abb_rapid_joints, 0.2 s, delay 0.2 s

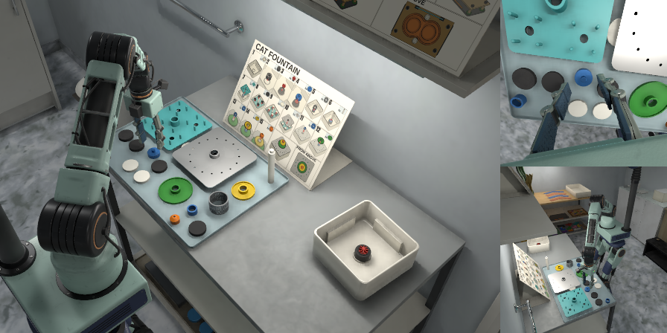R joints -38 55 12 80 -14 47 33, 442 419 72, 0 -1 -100, 38 -93 1, 54. Torso joints 416. Base. Camera -137 -694 1205, 46 52 -72, 74 -67 -1
MoveAbsJ [-38.0,55.3,12.3,79.5,-14.4,46.8,32.9], vmax, fine, tool0;
g_MoveTo 53.5;
Set_torso [416.0];
Set_base [0.0,0.0,0.0];

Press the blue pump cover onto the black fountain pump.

MoveAbsJ [-38.0,56.4,12.1,79.7,-14.5,45.4,32.9], vmax, fine, tool0;
Set_base [0.0,0.1,0.0];
